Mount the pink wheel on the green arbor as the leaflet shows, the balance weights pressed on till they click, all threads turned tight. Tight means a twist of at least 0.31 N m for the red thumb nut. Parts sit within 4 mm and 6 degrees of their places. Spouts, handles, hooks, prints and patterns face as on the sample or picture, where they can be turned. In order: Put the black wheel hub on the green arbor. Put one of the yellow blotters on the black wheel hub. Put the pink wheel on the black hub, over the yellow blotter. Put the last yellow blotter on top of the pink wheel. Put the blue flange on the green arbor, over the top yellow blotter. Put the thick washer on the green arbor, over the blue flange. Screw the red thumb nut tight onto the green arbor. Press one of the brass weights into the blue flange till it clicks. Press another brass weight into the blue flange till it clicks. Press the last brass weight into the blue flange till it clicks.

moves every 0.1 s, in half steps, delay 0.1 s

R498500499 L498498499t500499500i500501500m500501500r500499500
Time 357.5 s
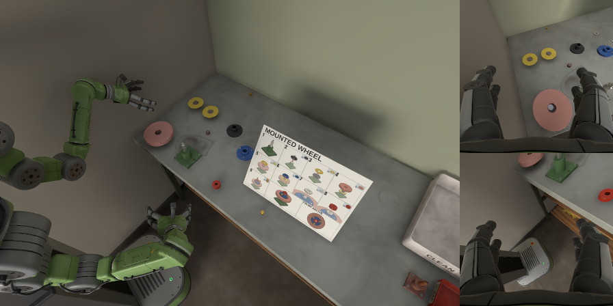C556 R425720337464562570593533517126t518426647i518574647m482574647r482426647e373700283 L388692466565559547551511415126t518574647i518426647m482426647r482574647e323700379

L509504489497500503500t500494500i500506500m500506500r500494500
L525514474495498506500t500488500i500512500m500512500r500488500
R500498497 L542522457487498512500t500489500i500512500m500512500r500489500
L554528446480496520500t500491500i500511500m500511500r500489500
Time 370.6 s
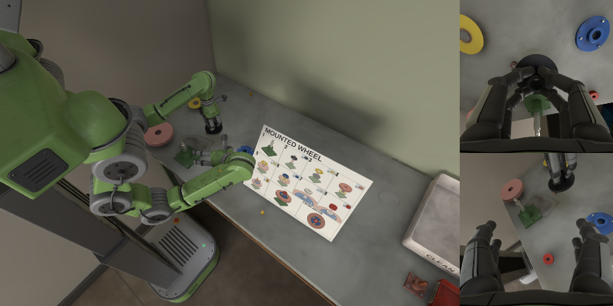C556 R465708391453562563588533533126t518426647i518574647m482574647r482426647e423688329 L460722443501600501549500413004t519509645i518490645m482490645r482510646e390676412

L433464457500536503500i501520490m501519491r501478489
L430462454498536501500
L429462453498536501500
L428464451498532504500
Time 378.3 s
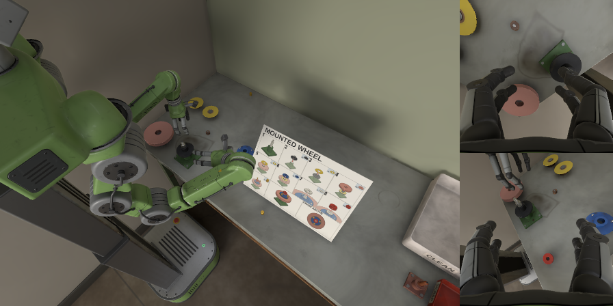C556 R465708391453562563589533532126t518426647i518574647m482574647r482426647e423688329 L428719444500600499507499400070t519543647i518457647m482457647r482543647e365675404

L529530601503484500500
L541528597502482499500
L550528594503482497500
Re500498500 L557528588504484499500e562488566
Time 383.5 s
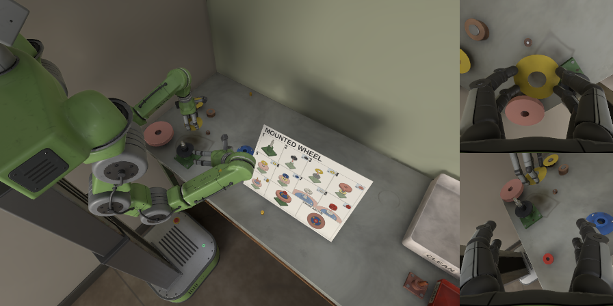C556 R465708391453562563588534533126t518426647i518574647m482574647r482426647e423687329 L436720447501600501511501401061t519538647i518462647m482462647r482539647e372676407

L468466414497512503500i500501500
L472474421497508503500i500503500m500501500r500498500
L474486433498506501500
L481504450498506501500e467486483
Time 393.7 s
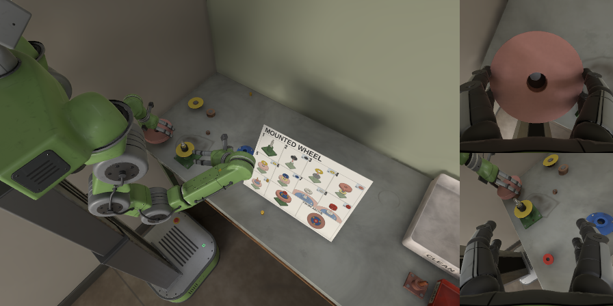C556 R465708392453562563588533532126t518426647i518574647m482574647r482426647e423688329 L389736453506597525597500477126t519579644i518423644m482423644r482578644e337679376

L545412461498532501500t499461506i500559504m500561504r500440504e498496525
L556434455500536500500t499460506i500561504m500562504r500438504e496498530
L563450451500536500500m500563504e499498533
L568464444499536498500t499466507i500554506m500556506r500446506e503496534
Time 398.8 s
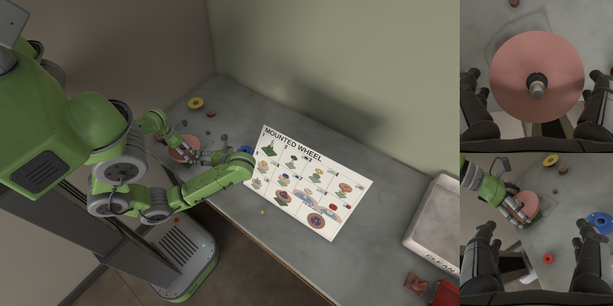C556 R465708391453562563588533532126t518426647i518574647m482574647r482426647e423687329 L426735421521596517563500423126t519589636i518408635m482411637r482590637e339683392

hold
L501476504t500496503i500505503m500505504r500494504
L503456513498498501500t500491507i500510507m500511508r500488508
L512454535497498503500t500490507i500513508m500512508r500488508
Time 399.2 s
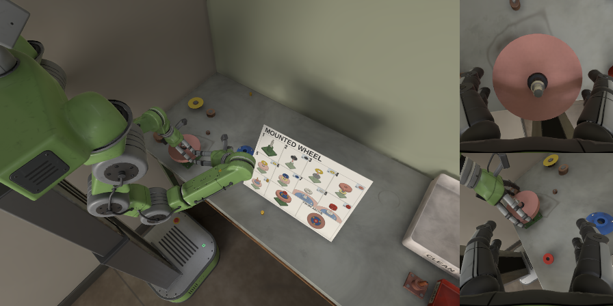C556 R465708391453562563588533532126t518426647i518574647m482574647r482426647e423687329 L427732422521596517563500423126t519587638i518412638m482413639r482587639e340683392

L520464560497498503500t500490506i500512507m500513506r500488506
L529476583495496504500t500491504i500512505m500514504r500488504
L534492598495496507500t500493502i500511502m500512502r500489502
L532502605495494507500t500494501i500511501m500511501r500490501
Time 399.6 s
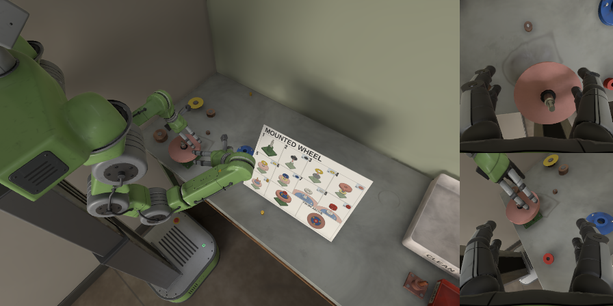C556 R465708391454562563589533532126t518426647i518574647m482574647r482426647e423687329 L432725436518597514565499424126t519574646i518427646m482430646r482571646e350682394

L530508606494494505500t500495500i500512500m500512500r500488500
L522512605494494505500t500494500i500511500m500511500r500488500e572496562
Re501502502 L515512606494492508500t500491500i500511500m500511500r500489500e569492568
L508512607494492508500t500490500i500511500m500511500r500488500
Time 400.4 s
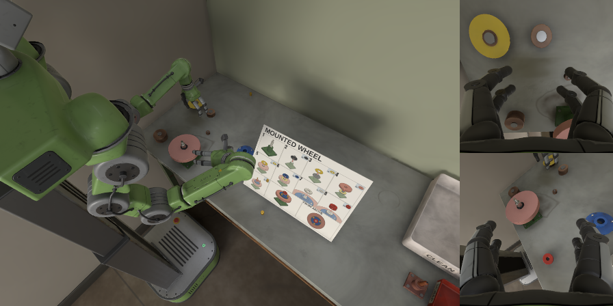C556 R465708391454562563589533532126t518426647i518574647m482574647r482426647e423687329 L437730482505600504572499431084t519553647i518452647m482454647r482546647e379676422

L477510599497494505500t500499501i500506500m500506500r500494500
L479512586498496504500t500487499i500525496m500525496r500475496
L482514574500498503500t500498500i500501500m500500499r500500499
L486518554501498502500t500498499i500499500m500498500r500502500
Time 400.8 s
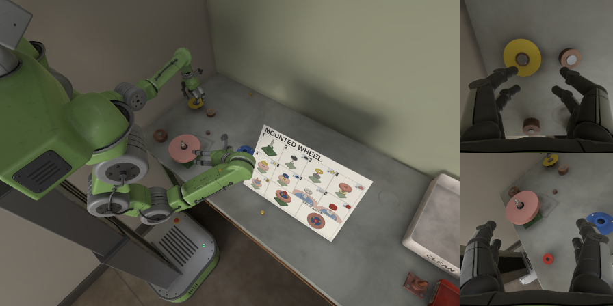C556 R465708392454562563589533532126t518426647i518574647m482574647r482426647e423687329 L433733502501600500575499433058t519542647i518468645m482469646r482532645e385668439

L491522539501498502500i500488501m500487501r500512501
L494524518
L498518504
L499510498
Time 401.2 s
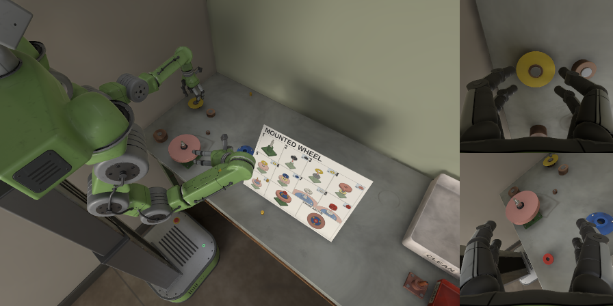C556 R465708392453562563589533532126t518426647i518574647m482574647r482426647e423687329 L431738510500600500575500434070t519544646i518458646m482457646r482542646e388664447

L500502497
hold
hold
L497510497
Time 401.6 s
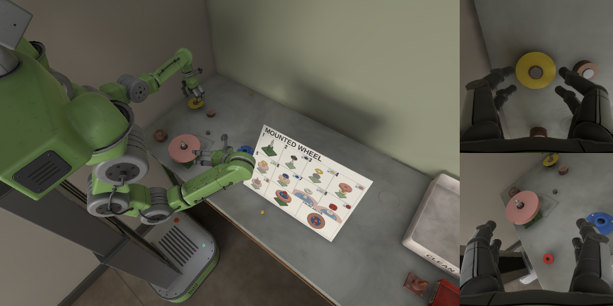C556 R465708391453562563589533532126t518426647i518574647m482574647r482426647e423687329 L431739510500600500575500434071t519544646i518457646m482457646r482543646e388665446

L496522495
L496528495
L497526497
L499522498
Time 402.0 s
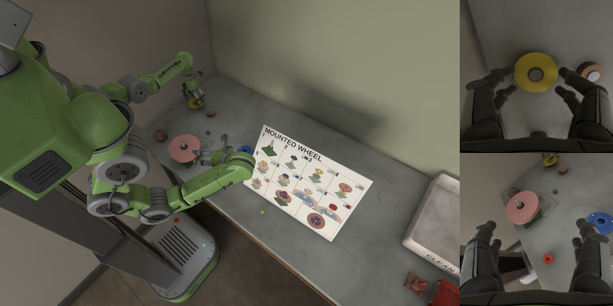C556 R465708392453562563588533532126t518426647i518574647m482574647r482426647e423687329 L431744509500600500575500434071t519544646i518457646m482457646r482543646e388666447

L499514498
hold
hold
hold
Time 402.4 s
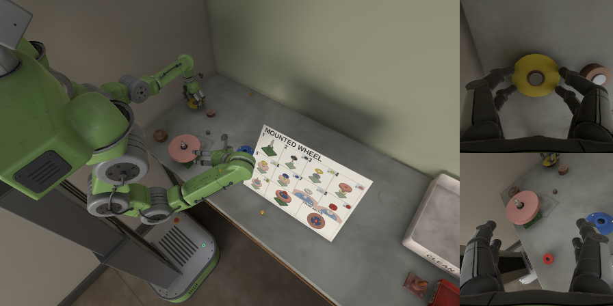C556 R465708392453562563589533532126t518426647i518574647m482574647r482426647e423687329 L431746510500600500575500434071t519544646i518457646m482457646r482543646e388666447

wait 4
Lt500494500i500504500m500504500r500497500
hold
L497498497i500504500m500504500r500497500
Li500503500m500503500r500497500
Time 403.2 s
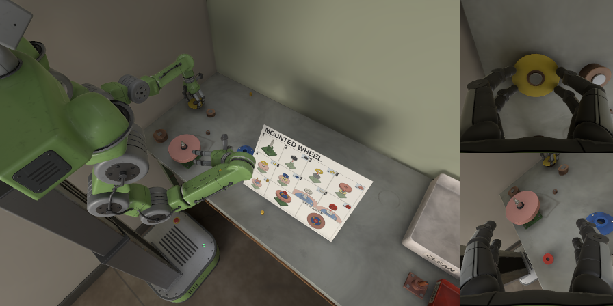C556 R465708392453562563588533532126t518426647i518574647m482574647r482426647e423687329 L431746510500600500575500434063t519539646i518460646m482460646r482540646e388666447

hold
Li500503500
Lm500502500
Li500503500r500498501
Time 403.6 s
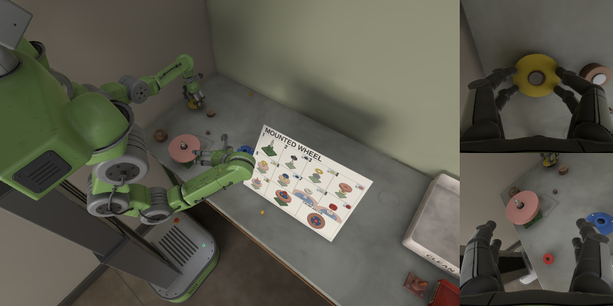C556 R465708392453562563588533532126t518426647i518574647m482574647r482426647e423687329 L431746509500600500575500434061t519538646i518461646m482461646r482540646e388666447

Li500503500
Li500503500
Li500503500r500495499
hold
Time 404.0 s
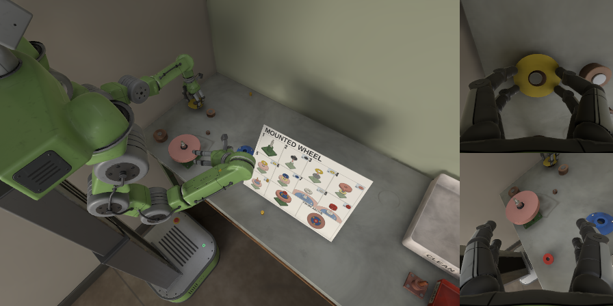C556 R465708392453562563588533532126t518426647i518574647m482574647r482426647e423687329 L431746509500600500575500434060t519538646i518462647m482462646r482541647e388666447

L499496496
L498480489
L498464476
L497456444500504500500
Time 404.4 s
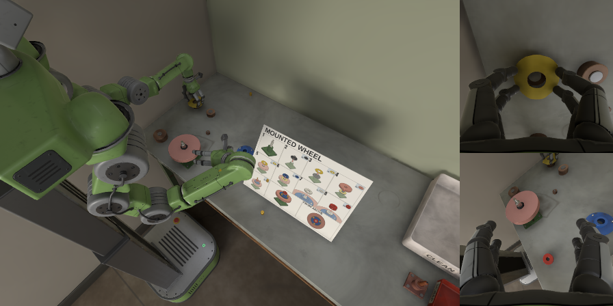C556 R465708392453562563588533532126t518426647i518574647m482574647r482426647e423687329 L431744508500600501575500434060t519538646i518462647m482462646r482539646e387667446

L496456416498506501500e477534433
L493458400498508501500e471536427
L494460397498510501500
L495462396498512501500
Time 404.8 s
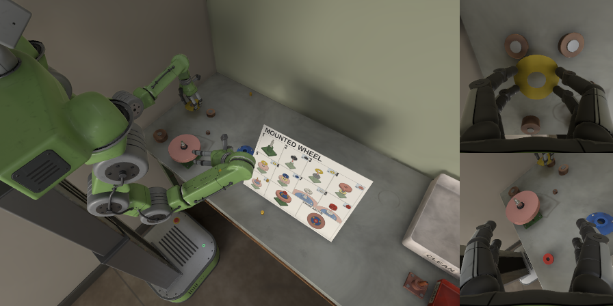C556 R465708391453562563588533533126t518426647i518574647m482574647r482426647e423687329 L430734491501600501572500431060t519538646i518462647m482462646r482539646e382673432

L495462396498514501500
L495462396498514501500
L494462397497514503500
L494462397497514503500
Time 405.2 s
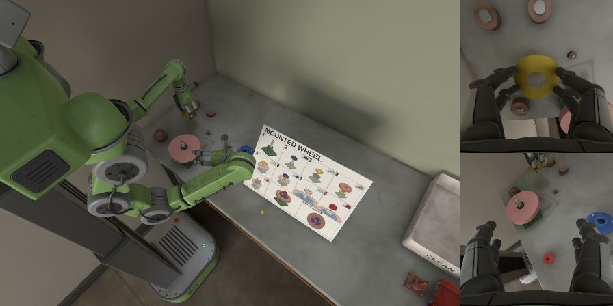C556 R465708391453562563588534533126t518426647i518574647m482574647r482426647e423687329 L429726469500600502565501424060t519538646i518462647m482462646r482539646e374676417

L495462396497516500500
L495462396497514500500
L495462396497512503500e465472456
L495466399497512503500
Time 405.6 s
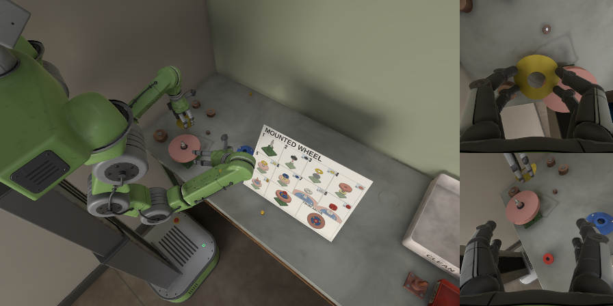C556 R465708391453562563588534533126t518426647i518574647m482574647r482426647e423687329 L428718447500600502557501418060t519538646i518462647m482462646r482539646e367674405

L496470403497510500500
L495480412497508500500
L494490423498506501500
L496508443498504501500
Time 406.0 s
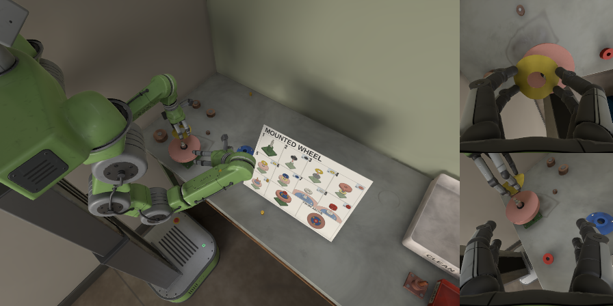C556 R465708391453562563588533533126t518426647i518574647m482574647r482426647e423687329 L427712428500600501551501414060t519538646i518462647m482462646r482539646e359669398

L498522464
L498522483497502500500
L498518494
L497510500
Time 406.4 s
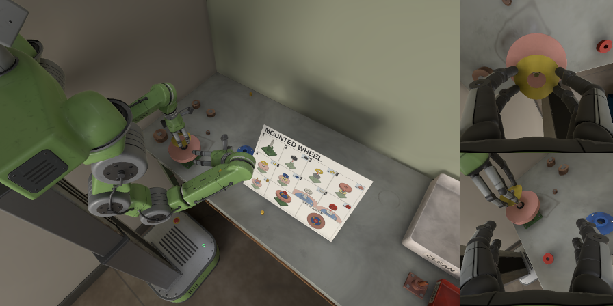C556 R465708391453562563588533532126t518426647i518574647m482574647r482426647e423687329 L427716421500600501549501413060t519538646i518462647m482462646r482539646e356670396

L497506500
L499502498
hold
hold
hold
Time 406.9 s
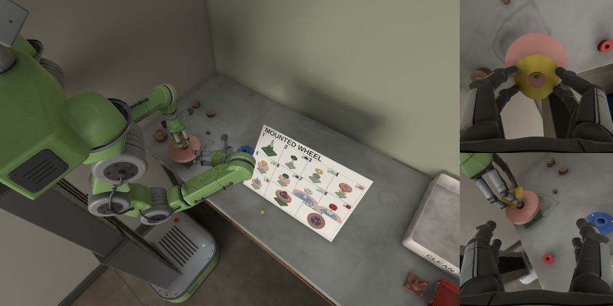C556 R465708391453562563588533532126t518426647i518574647m482574647r482426647e423687329 L427717421500600500549500413060t519538646i518462647m482462646r482539646e356670396

hold
hold
L498500501
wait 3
L499504498
L497512500
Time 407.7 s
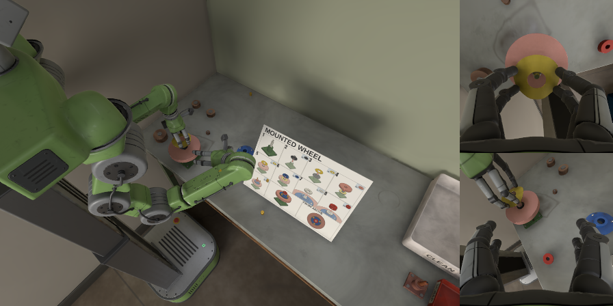C556 R465708391453562563588533532126t518426647i518574647m482574647r482426647e423687329 L427717422500600500549500413060t519538646i518462647m482462646r482539646e356670396

L497520500
L499526498
L499530498
L497532500
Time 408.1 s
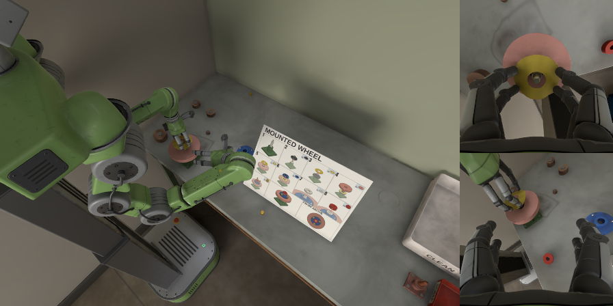C556 R465708391453562563588533532126t518426647i518574647m482574647r482426647e423687329 L427722422500600500549500413060t519538646i518462647m482462646r482539646e356672396

L499528498
L499522498
L499516498
L497510500
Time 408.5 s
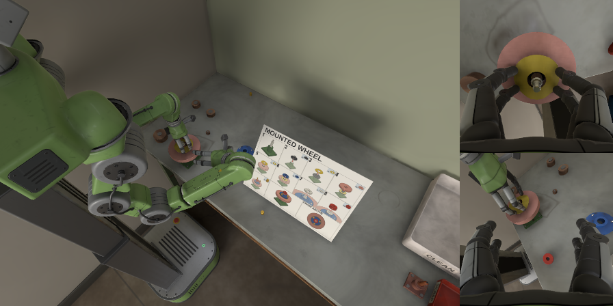C556 R465708391453562563588533532126t518426647i518574647m482574647r482426647e423687329 L427728422500600500549500413060t519538646i518462647m482462646r482539646e355675396

hold
hold
hold
Lt500508500i500495500m500495500r500505500
hold
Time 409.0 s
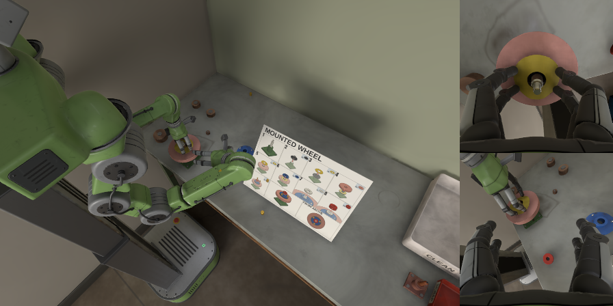C556 R465708391453562563588533532126t518426647i518574647m482574647r482426647e423687329 L427729422500600500549500413060t519538646i518462647m482462646r482539646e355675396

Lt500507500i500495500m500495500r500505500
Lt500505500i500495500m500495500r500505500
Li500495500m500495500r500505500
Lt500503500i500495500m500495500r500504500
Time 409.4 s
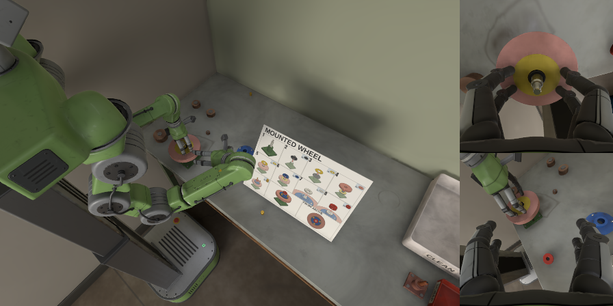C556 R465708391453562563588533532126t518426647i518574647m482574647r482426647e423687329 L427729422500600500549500413074t519547646i518456647m482457646r482544646e355675396

Li500496500m500496500r500503500
Lr500502500
hold
hold
R504512517499494490500t500503500i500498500m500498500r500502500 L501480504
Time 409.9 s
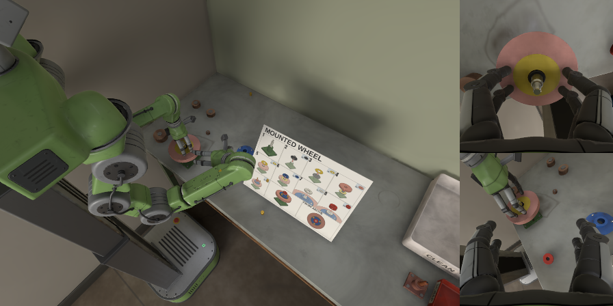C556 R465708391453562563588533532126t518426647i518574647m482574647r482426647e423687329 L427729422500600500549500413082t519549646i518451647m482451647r482549647e355675396

R510524536499488480500t500508500i500492500m500492500r500508500 L505462512503498497500
R514526546496482474500t500512500i500488500m500488500r500512500 L516458537506498492500
R515528548496480471500t500510500i500489500m500489500r500511500 L526462564509496489500
R515528545495478470500t500508500i500489500m500490500r500511500e530518516 L532470583513494484500
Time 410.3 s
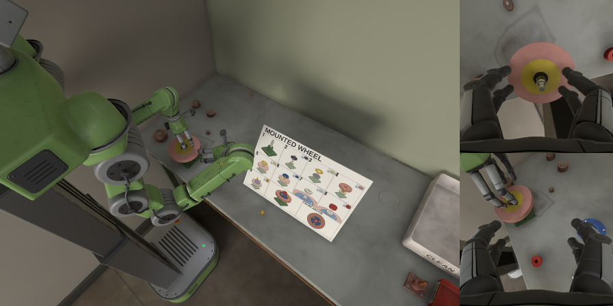C556 R468713399457570557589521541111t518437647i518563647m482563647r482437647e428693331 L429722427504600503550501413082t519549646i518451647m482451647r482549646e356673397

R515524539495478470500t500505500i500491500m500491500r500509500e527510519 L531480592516492478500
R513522534495478473500t500505500i500496500m500496500r500504500e523504520 L521484595520492475500e508514506
R510520531495478473500t500505500i500497500m500497500r500503500e512498511 L507482597521492472500e491520502
R512520526493476474500t500505501i500486500m500486500r500514500 L493486596521490469500
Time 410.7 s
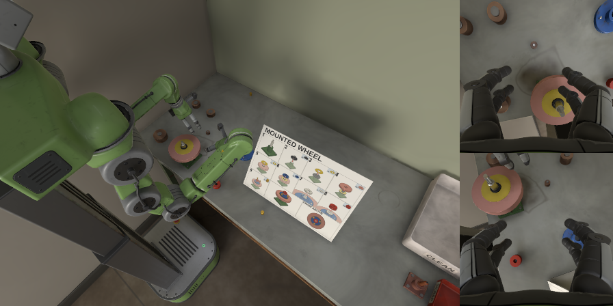C556 R472719407464580548583505555094t518444647i518554647m482555647r482446647e434696335 L436717447519597515555502417082t519549646i518451647m482451647r482549646e360676400

R514518525493476474500t500498500i500499500m500499500r500501500 L484486598521490469500
R515518524492474475500t500500499i500500499m500499500r500500499 L478488598519492473500
R515518524492474475500i500506499m500506499r500494499 L475488593517494477500
R518520524492474475500 L475490582514494483500
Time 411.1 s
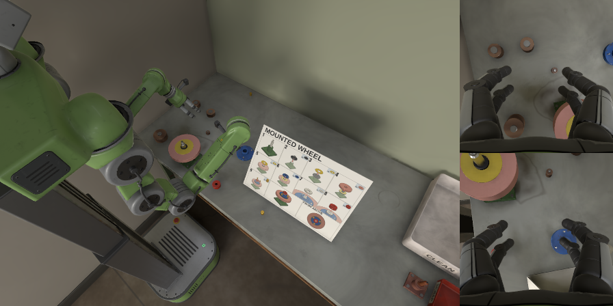C556 R475724413472589537571494570089t518446647i518550647m482550647r482450647e438694340 L433715469536589528561501420082t519549646i518451647m482451647r482549646e357680400

R518520521490474477500i500502500r500498500 L477492565510496487500
R520518517489472478500 L481492545506498492500
R523518517489472478500 L487494527503498495500
R527520516489472481500 L492496512503498497500
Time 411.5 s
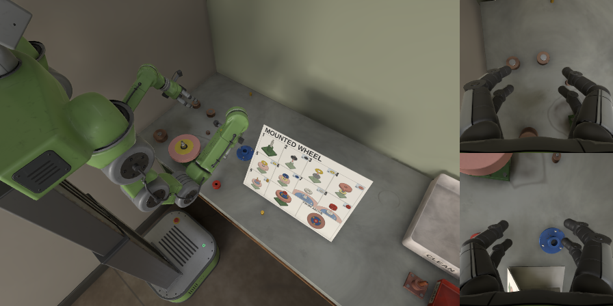C556 R480728417481595525554489584090t518447646i518553646m482553646r482447646e442692346 L429713482543584534562500422082t519549646i518451647m482451647r482549646e357682401

R530522514487472482500
R533522511487472482500
R536524511487472482500 L500500497
R539530511487470482500
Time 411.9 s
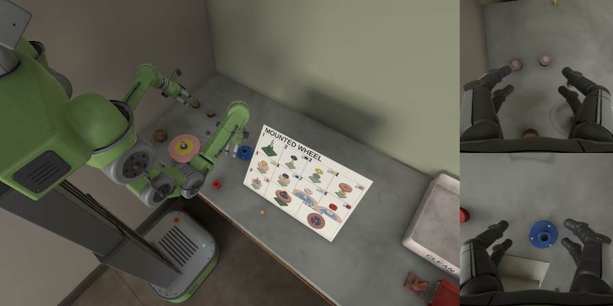C556 R487734420490599512533492594090t518447646i518553646m482553646r482447646e446690353 L429713483543583535563500422082t519549646i518451647m482451647r482549646e357682401

R542534512487472485500
R535534510487476488500
R525532508489482491500
R513526502495490494500
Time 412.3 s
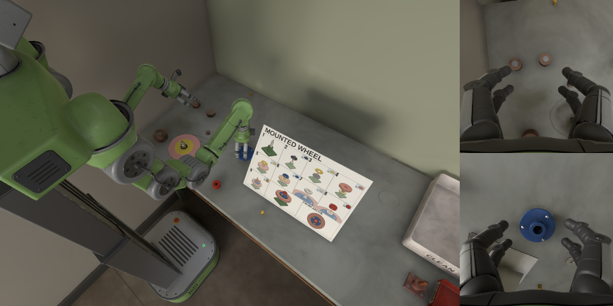C556 R495741422498600501513499599090t518447646i518553646m482553646r482447646e450687360 L429713483543583535563500422082t519549646i518451647m482451647r482549646e357682401

R503518500
R497508497
hold
hold
